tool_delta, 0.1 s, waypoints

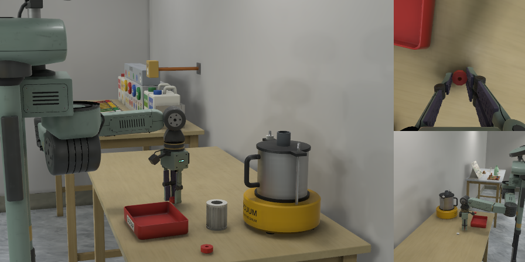R -69 526 1699, 0 100 0, -56 0 83, 29. Base. Camera 557, 0 19 98, 100 0 0

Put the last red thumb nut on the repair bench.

R500500509500500502495 B500500500
